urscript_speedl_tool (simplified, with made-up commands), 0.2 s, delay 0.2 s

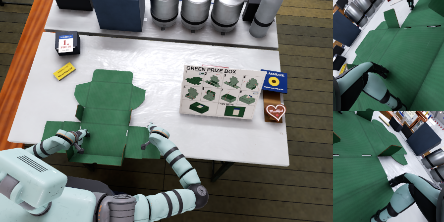R -43 1324 448, 4 99 -11, -30 12 95, 81, tips 13 -8 104, 18 90 104, 4 88 105. L -381 1317 409, -8 97 -21, -31 -22 -92, 79, tips 13 9 104, 18 -87 105, 3 -79 105. Base. Camera 2111, 2 91 40, 100 -2 0

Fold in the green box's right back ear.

right: speedl(in_tool([0.000, 0.000, 0.000, 0.00, 0.00, 0.00]), a=5)
right: rq_move(0)
right: set_thumb([0.000, 0.000, 0.000])
right: set_index([-0.003, -0.006, 0.000])
right: set_middle([0.000, 0.000, 0.000])
left: speedl(in_tool([0.001, -0.001, 0.004, 0.00, 0.00, 0.00]), a=5)
left: rq_move(1)
left: set_thumb([0.000, 0.000, 0.000])
left: set_index([0.000, 0.000, 0.000])
left: set_middle([0.004, -0.017, -0.007])
set_base([0.000, 0.000, 0.00])
